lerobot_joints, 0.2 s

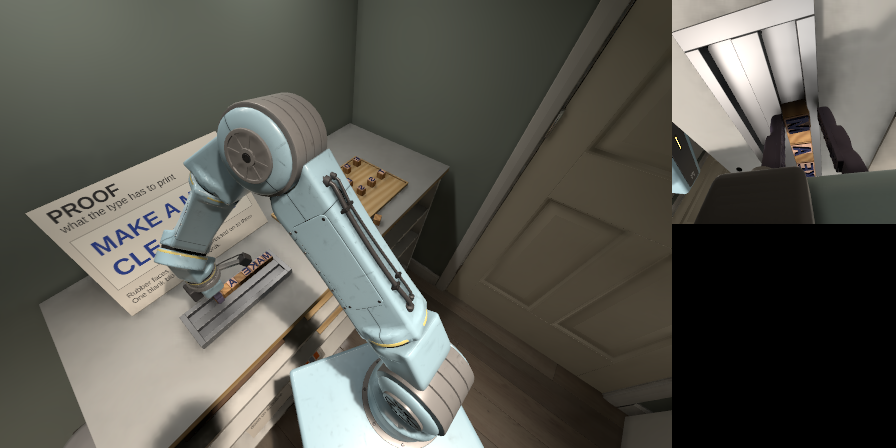R joints -28 37 25 113 -36 42 -61, 382 339 41, -1 0 -100, 87 49 -1, 34. Torso joints 460. Head -18 49. Camera 14 160 645, 63 -21 -75, -31 -95 0
{"j1.pos": -27.9, "j2.pos": 37.0, "j3.pos": 25.1, "j4.pos": 112.7, "j5.pos": -35.9, "j6.pos": 42.1, "j7.pos": -61.4, "grip.pos": 47, "t1.pos": 460.5, "pan.pos": -18.3, "tilt.pos": 48.8}

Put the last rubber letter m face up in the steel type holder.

{"j1.pos": -27.3, "j2.pos": 35.6, "j3.pos": 25.8, "j4.pos": 112.6, "j5.pos": -35.4, "j6.pos": 43.6, "j7.pos": -62.4, "grip.pos": 47, "t1.pos": 460.5, "pan.pos": -18.3, "tilt.pos": 48.8}
